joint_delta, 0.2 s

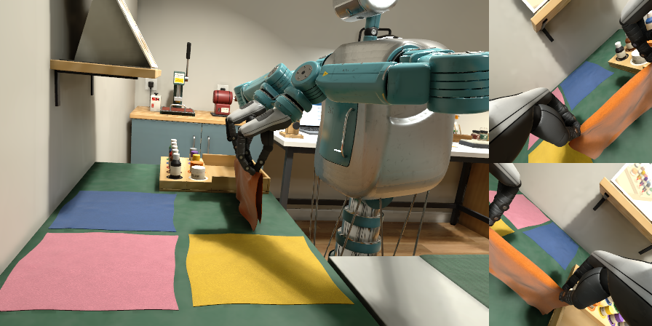R joints 75 5 -79 109 32 -108 91, 443 46 940, 0 3 -100, 100 -6 0, 0, tips 15 35 125, 17 49 125, 6 45 63. L joints 86 68 -88 133 47 -69 70, 454 240 939, -1 -4 -100, -100 6 0, 0, tips 15 -38 124, 20 -46 124, 4 -48 125. Torso joints 286. Base. Camera 669 1006 1131, -24 -94 -22, -97 23 9

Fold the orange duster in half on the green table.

R522510464471517551515500t502522491i503481491m500500500 L487483492465484521495500t502485494i499512494m501506497 T501 B500500500
